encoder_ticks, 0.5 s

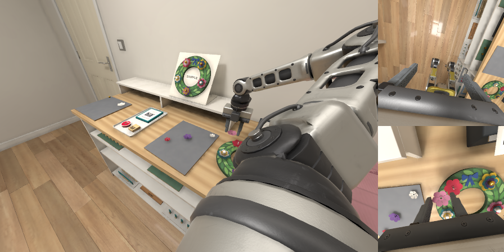R joints 42 124 -73 105 110 -61 66, 189 -583 82, 1 1 -100, -100 -7 -1, 43. L joints 150 22 -120 83 -36 97 -130, 389 106 395, 0 0 -100, 0 -100 0, 110. Torso joints 376. Base. Head -56 35. Camera 89 -73 446, 46 -68 -57, -83 -56 0
2525,3457,1219,3244,3304,1358,2798,43,3759,2295,688,2997,1634,3156,571,110,376,0,0,2048,1411,2447

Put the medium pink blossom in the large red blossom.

2539,3494,1130,3263,3310,1416,2782,41,3759,2295,688,2997,1634,3155,571,110,376,0,0,2048,1412,2447
